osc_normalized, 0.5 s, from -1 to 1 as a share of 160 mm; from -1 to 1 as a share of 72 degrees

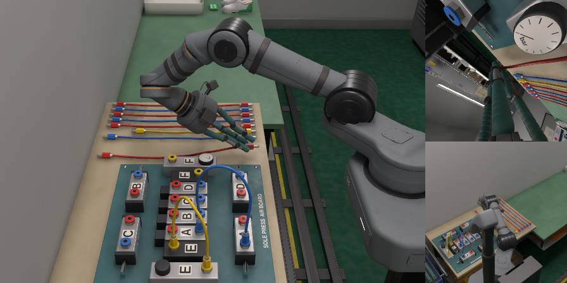R 364 -284 58, -78 -7 -62, 62 5 -78, 19. Base. Camera 460 806 853, 0 -81 -59, -100 0 1

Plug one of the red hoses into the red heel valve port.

[0.182, 0.300, 0.131, -0.071, -0.171, -0.267, 1.00, 0.000, 0.000, 0.000]
